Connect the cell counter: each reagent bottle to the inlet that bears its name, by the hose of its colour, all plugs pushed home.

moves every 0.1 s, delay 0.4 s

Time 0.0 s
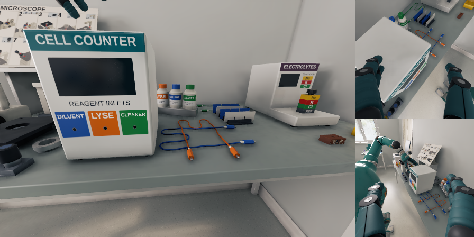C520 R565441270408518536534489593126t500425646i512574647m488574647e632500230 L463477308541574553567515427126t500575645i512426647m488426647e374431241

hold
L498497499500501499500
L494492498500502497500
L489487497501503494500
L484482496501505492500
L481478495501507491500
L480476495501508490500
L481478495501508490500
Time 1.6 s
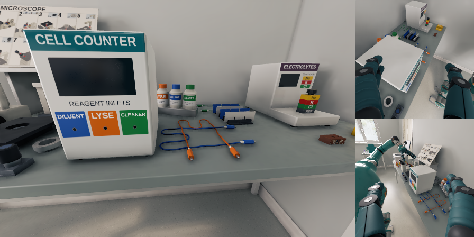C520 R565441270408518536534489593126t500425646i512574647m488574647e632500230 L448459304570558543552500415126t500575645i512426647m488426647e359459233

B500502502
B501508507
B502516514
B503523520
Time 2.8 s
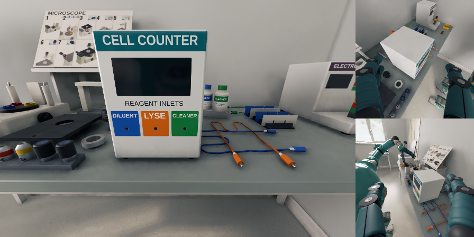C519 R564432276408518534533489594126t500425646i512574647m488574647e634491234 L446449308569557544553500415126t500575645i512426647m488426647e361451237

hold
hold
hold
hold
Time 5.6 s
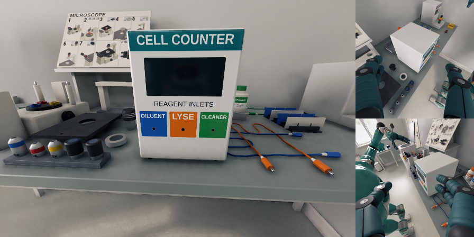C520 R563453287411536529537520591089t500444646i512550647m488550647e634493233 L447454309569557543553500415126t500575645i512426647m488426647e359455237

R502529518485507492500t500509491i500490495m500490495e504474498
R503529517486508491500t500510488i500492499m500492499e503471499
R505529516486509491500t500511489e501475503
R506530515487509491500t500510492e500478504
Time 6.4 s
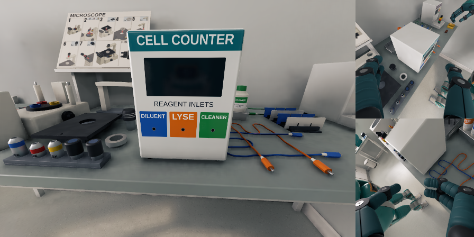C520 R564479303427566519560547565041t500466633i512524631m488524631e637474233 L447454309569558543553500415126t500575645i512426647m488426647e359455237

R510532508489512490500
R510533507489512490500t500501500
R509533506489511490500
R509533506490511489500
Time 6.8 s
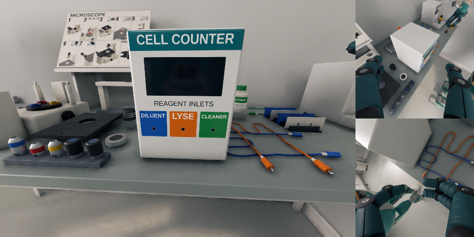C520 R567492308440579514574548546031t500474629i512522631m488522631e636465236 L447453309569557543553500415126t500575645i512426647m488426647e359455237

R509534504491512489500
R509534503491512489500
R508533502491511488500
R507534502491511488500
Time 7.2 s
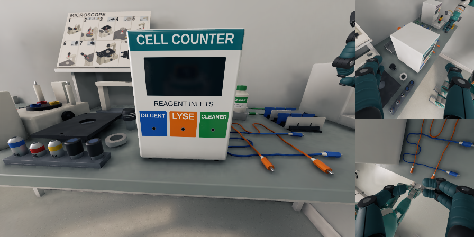C520 R572508311457590508589540522029t500476630i512522631m488522631e634469244 L447453309569558543553500415126t500575645i512426647m488426647e359455237

R506534501492512488500
R505534501492511488500
R504531500493510488500
R502527500495509489500
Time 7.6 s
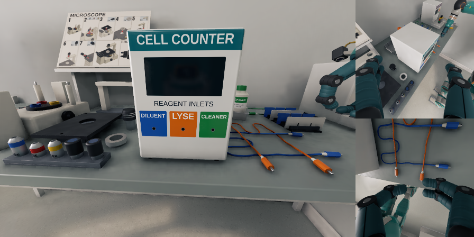C520 R576521312472596502596528504029t500476630i512522631m488522631e633473248 L447453309569558543553500415126t500575645i512426647m488426647e359455237

R501520500497506491500
R500514500498504494500
R500507500
hold
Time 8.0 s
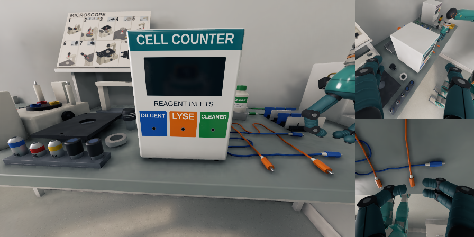C520 R579536313489599494599510486029t500476629i512522631m488522631e629480255 L447453309569558543553500415126t500575645i512426647m488426647e359455237

R500500500500500500500
hold
hold
R498500499500499500500
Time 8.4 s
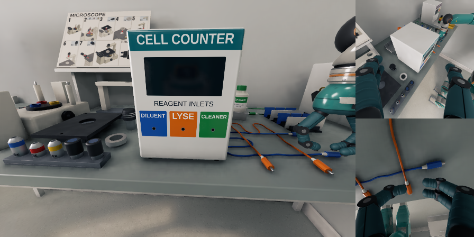C520 R579542313498600491598500479029t500476630i512522631m488522631e626484259 L447453309569557543553500415126t500575645i512426647m488426647e359455237

R496500498500498500500
R495501498500498500500
R495501498501498500500
R495501498501497500500
R496502498501496500500
R496502498500496500500
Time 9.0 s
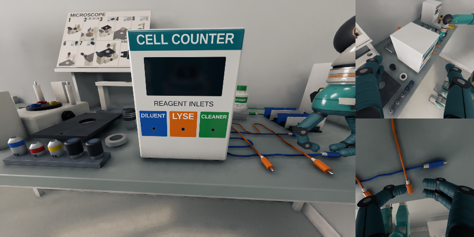C520 R578543312498600491598500481029t500476630i512522631m488522631e626484259 L447453309569557543553500415126t500575645i512426647m488426647e359455237

R496502497500496500500
R496503498501496500500
R497504498501497500500
R497505498
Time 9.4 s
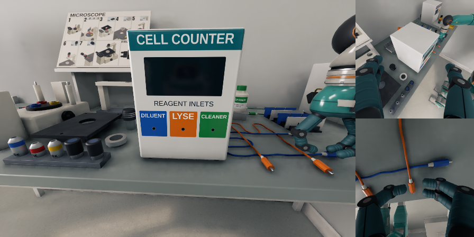C520 R576543311499600492599500485029t500476630i512522631m488522631e626484259 L447453309569557543553500415126t500575645i512426647m488426647e359455237

R498505499500499500500
R499505499
R500505500
R500505500
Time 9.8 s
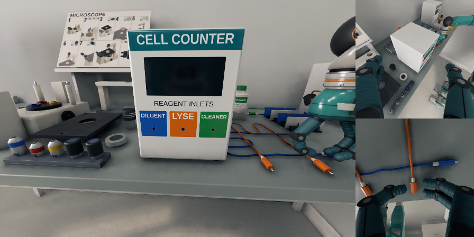C520 R574545310499600493600500490029t500476630i512522631m488522631e626485259 L447453309569557543553500415126t500575645i512426647m488426647e359455237

R500505500
R500505500
R500504500
R500503500
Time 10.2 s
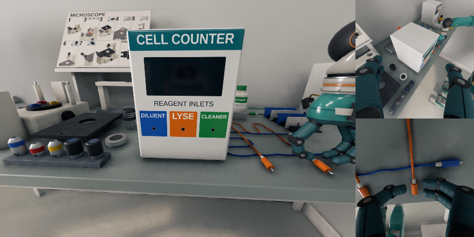C520 R574547310499600493600500491029t500476630i512522631m488522631e626486259 L447453309569557543553500415126t500575645i512426647m488426647e359455237

R500502500
R500502500
R500503500
R500503500
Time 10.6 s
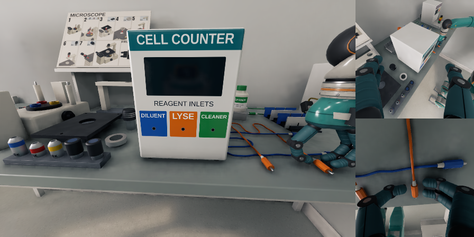C520 R574549310499600493600500491029t500476630i512522631m488522631e625487259 L447453309569557543553500415126t500575645i512426647m488426647e359455237

R500503500
R500503500
R500504500t500504500i500496500m500496500
R500500500t500505500m500495500
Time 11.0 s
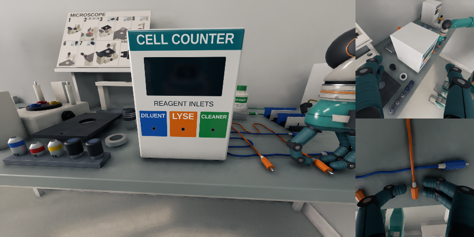C520 R574550310499600493600500491029t500476630i512522631m488522631e625488259 L447453309569557543553500415126t500575645i512426647m488426647e359455237

Ri500496501m500495500
Rt500503500i500496501m500495500
Rt500503500i500496501m500495500
Ri500496501m500495500
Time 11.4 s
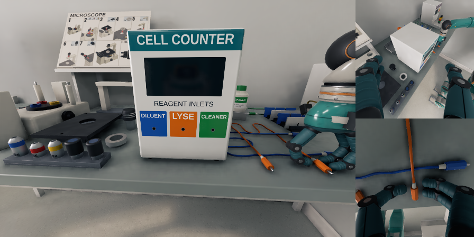C520 R574550310499600493600500491026t500478629i512520630m488521631e625488259 L447453309569557543553500415126t500575645i512426647m488426647e359455237

Rt500503500i500495500m500495500
Rt500504500i500495500m500495500
Rt500504500i500495500m500495500
Rt500499500i500495501m500500499
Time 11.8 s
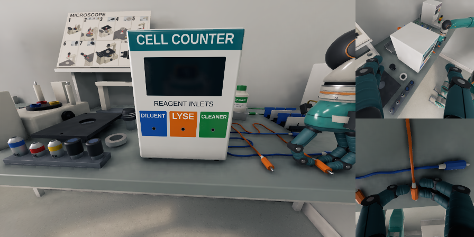C520 R574550310499600493600500491016t500482629i512516630m488515631e625488259 L447453309569557543553500415126t500575645i512426647m488426647e359455237

Ri500495500
Rt500505497i500497498m500495497
Rt500516490i500491493m500486493
Rt500524482i500484487m500479487
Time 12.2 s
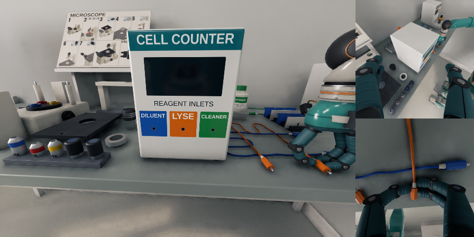C520 R574550310499600493600500491009t500485630i512510631m488512632e625488259 L447453309569557543553500415126t500575645i512426647m488426647e359455237

Rt500525480i500481486m500478485
R500498500m500478486
R500495500t500524482
R500490500
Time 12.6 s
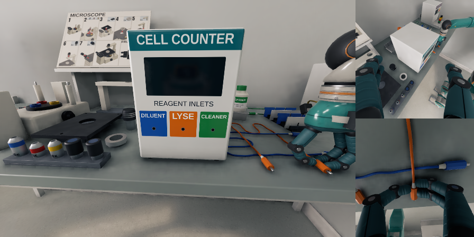C520 R574550310499600493600500491006t500486629i512508629m488510630e625488259 L447453309569557543553500415126t500575645i512426647m488426647e359455237

R500485500i500480487
R500481500
R499479500t500524480m500477485
R499483500
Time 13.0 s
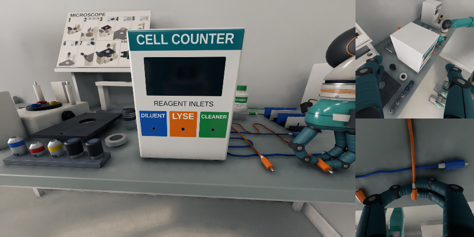C520 R574549310499600493600500491005t500487628i512508629m488510630e625487259 L447453309569557543553500415126t500575645i512426647m488426647e359455237

hold
R501498500
hold
hold
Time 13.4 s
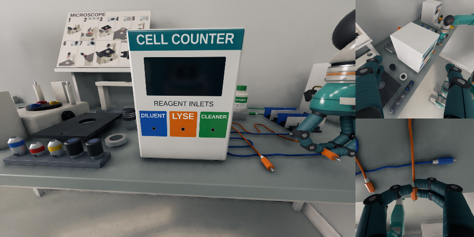C520 R574541310499600493600500491004t500487629i512507629m488510630e626484259 L447453309569557543553500415126t500575645i512426647m488426647e359455237

hold
hold
hold
hold
hold
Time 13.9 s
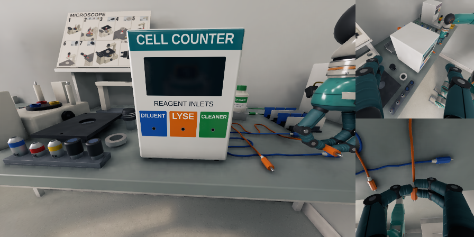C520 R574539310499600493600500491004t500487629i512507630m488510631e626483259 L447453309569557543553500415126t500575645i512426647m488426647e359455237

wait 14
Rt500525480i500479486m500476484
hold
hold
hold
hold
Rt500526478i500479485m500476483
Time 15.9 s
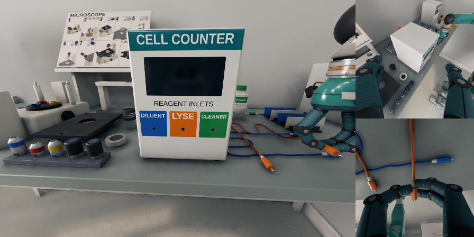C520 R574539310499600493600500491004t500487629i512507630m488510631e626483259 L447453309569557543553500415126t500575645i512426647m488426647e359455237

hold
hold
hold
hold
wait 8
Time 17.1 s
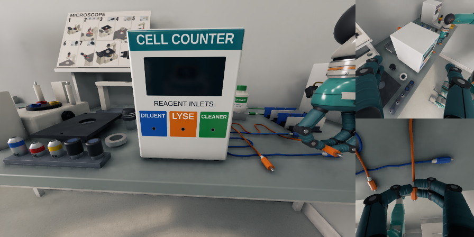C520 R574539310499600493600500491004t500487629i512507630m488510631e626483259 L447453309569557543553500415126t500575645i512426647m488426647e359455237

hold
hold
hold
hold
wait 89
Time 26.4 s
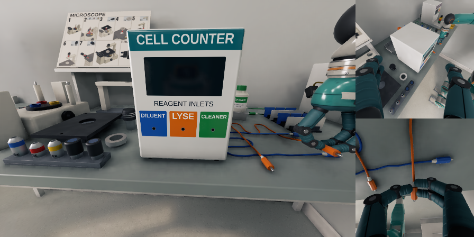C520 R574539310499600493600500491004t500487630i512507630m488510631e626483259 L447453309569557543553500415126t500575645i512426647m488426647e359455237

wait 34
R499491501501500500500
R498480504502499500500
R496470510505497501500
R493465517507495502500
R491464526511493502500
R488466533514492503500
R487470538516490503500
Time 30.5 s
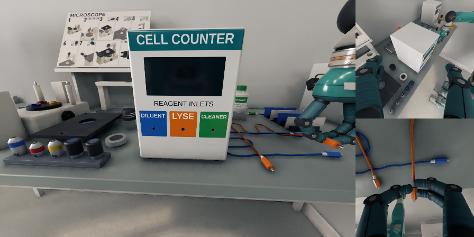C520 R573534311499600495600501492004t500487630i512507630m488510631e626481260 L447453309569557543553500415126t500575645i512426647m488426647e359455237

R487473540517489504500
R487477542519489505500
R488480543520488505500
R488483544521488506500
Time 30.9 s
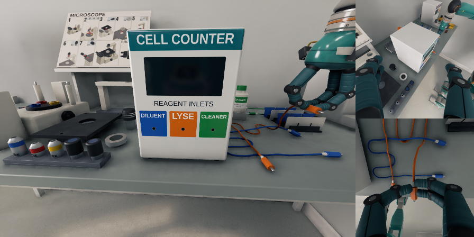C520 R568517326494599515600505506004t500487630i512507630m488510631e623477265 L447453309569557543553500415126t500575645i512426647m488426647e359455237

R488485545521489507500
R488488546522490507500
R488490547523490508500
R488491547523492508500
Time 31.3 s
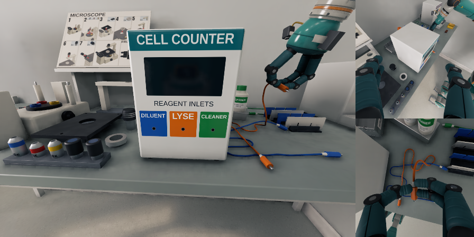C520 R563509343483591537597508523004t500487630i512507630m488510631e622477268 L447453309569557543553500415126t500575645i512426647m488426647e359455237

R489493547523494508500
R488495547523496508500
R487496548523499508500
R485498548522502508500
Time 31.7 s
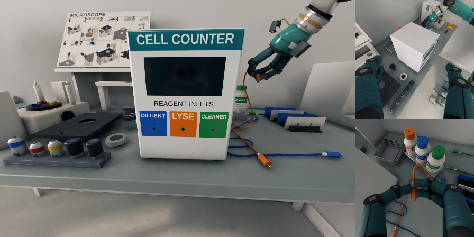C520 R557503364466572560591509540004t500487630i512507630m488510631e619482270 L447453309569557543553500415126t500575645i512426647m488426647e359455237

R484498548521505507500
R481499547520508506500
R478499545519509505500
R476500539517508504500
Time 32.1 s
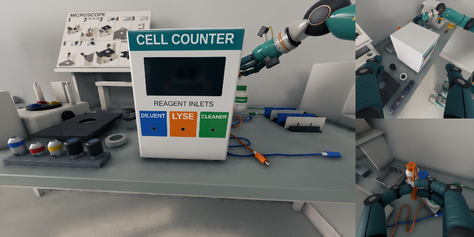C520 R551499385456544578588506547004t500487630i512507630m488510631e612492274 L447453309569558543553500415126t500575645i512426647m488426647e359455237

R476501532515506502500
R479502522511504502500
R484502513507502501500
R491502506
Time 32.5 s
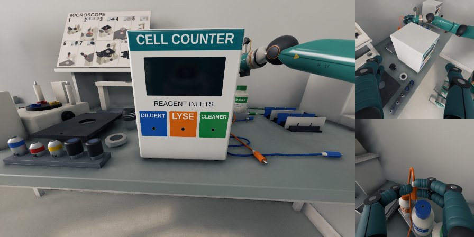C520 R543498405462516591592501538004t500487630i512507630m488510631e596501283 L447453309569558543553500415126t500575645i512426647m488426647e359455237

R497500502
hold
hold
hold
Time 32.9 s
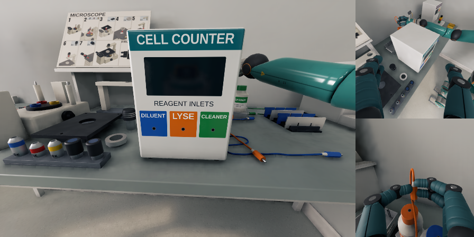C520 R535498413466503594594498534004t500487630i512507630m488510631e580506288 L447453309569558543553500415126t500575645i512426647m488426647e359455237

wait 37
R504500503
R509500506
R512501510501500501500
R512503514
R506504516
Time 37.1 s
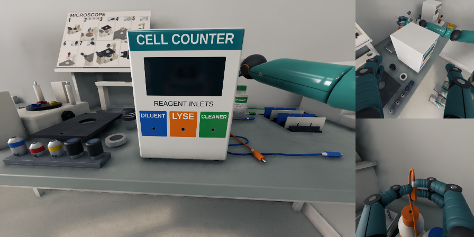C520 R535498413467502594594498533004t500487630i512507630m488510631e579506288 L447453309569557543553500415126t500575645i512426647m488426647e359455237

R499505512
R491505499
R488503486
R490500481
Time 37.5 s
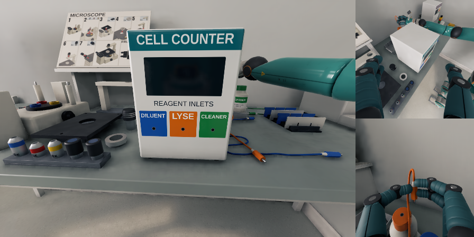C520 R539499419466501594594498534004t500487630i512507630m488510631e580497292 L447453309569557543553500415126t500575645i512426647m488426647e359455237

R492497482
R492497487
R493498492
hold
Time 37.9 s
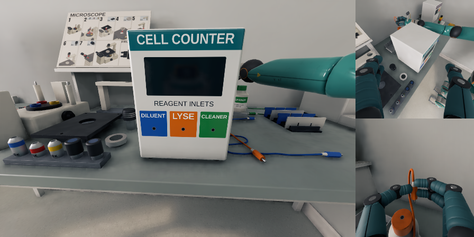C520 R536500417466502594594498534004t500487630i512507630m488510631e578505289 L447453309569557543553500415126t500575645i512426647m488426647e359455237

R499499499
hold
hold
R500500500
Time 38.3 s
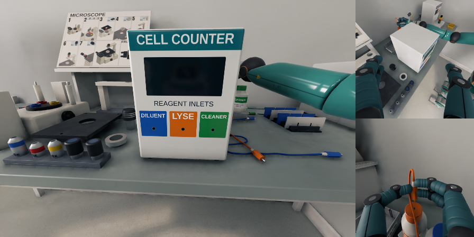C520 R533499412467502594594498533004t500487630i512507630m488510631e576510287 L447453309569557543553500415126t500575645i512426647m488426647e359455237

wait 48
R497501499
R494501498
R490502497
R488502497
R486504496e485509497
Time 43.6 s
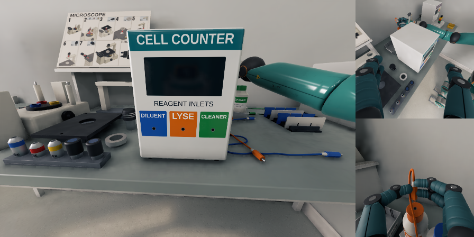C520 R533499411467501594594498533004t500487630i512507630m488510631e576510287 L447453309569557543553500415126t500575645i512426647m488426647e359455237

R487505497e483510497
R492507498e488508497
R500509500499500499500e495505498
R508505502e501501499
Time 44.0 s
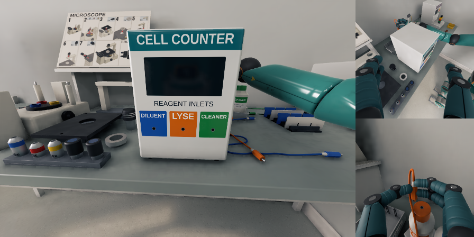C520 R528499410467501594594498533004t500487630i512507630m488510631e573512286 L447453309569557543553500415126t500575645i512426647m488426647e359455237

R513503503e507498500
R514500503
R512499503
R509498502
